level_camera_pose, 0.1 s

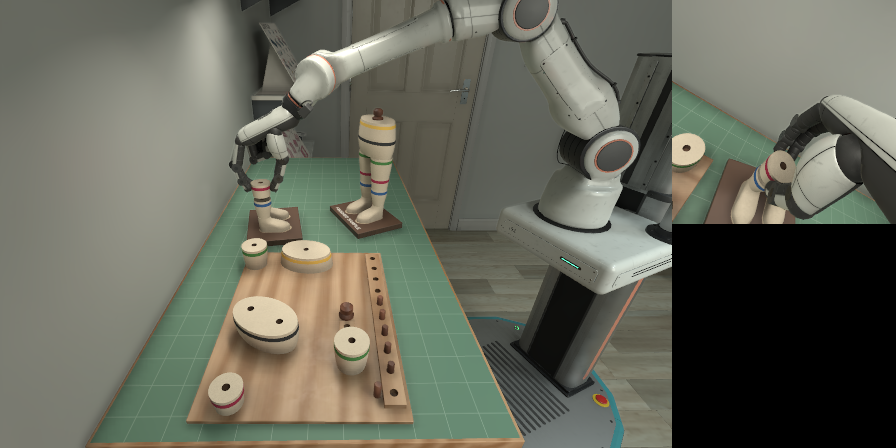R -184 340 789, -6 100 -1, -100 -6 5, 39, tips 22 37 176, 33 98 177, 9 97 178, -15 61 80, -31 59 72. Base. Camera 492, 0 50 87, 100 -1 0
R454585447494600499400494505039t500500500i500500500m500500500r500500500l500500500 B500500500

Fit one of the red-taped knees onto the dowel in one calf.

R454588447495600499400495505025t501516496i499492498m500491497l501499500
